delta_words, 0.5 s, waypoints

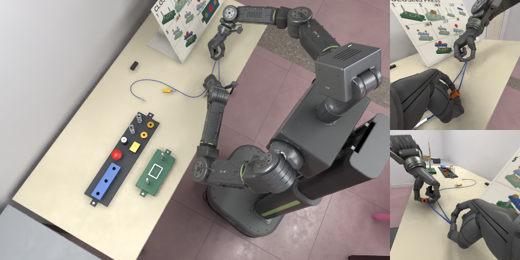R 203 1266 813, 22 82 -53, -92 0 -38, 0, tips 16 34 91, 20 43 92, 5 38 53, -9 36 47, -18 35 42. L 202 1277 696, 41 86 30, 60 0 -80, 4, tips 15 -27 90, 16 -50 91, 6 -38 53, -9 -36 47, -18 -35 43. Base. Camera 1292, 7 94 35, 100 -8 0

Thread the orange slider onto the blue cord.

R left 1 down 2 away 1 tipaway 0t499509494i497494496m500500500r500499500l500500500 L right 0 tipaway 0 close 4t501492496i501508496m500500500r500500500l500500500
